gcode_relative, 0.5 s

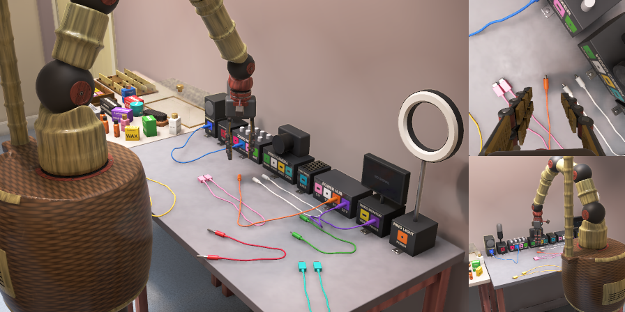R 611 88 902, -1 0 -100, 78 -62 0, 50. Base. Camera -467 -1245 1697, 56 71 -43, 78 -62 0

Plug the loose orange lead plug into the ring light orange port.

G91 G1 X-0.9 Y0.8 Z-4.1
